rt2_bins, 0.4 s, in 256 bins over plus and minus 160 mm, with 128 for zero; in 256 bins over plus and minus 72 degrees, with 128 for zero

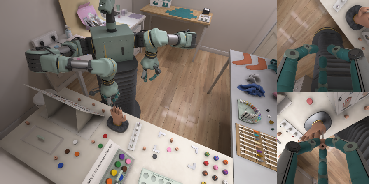R 457 -119 231, 0 -1 -100, -96 30 -1, 13, tips 0 -15 146, 12 7 146, -13 7 146. L 425 109 322, 0 0 -100, 55 -83 0, 23, tips 0 20 146, 17 -10 146, -17 -10 146. Base. Camera 956 -174 844, -62 27 -73, 35 94 6

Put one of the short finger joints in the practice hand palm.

0 128 128 120 127 128 128 254 128 128 128 128 128 128 128 128 128 128 128 128 128 128 128 214 128 128 128 128 128 128 128 128 128 128 128 128
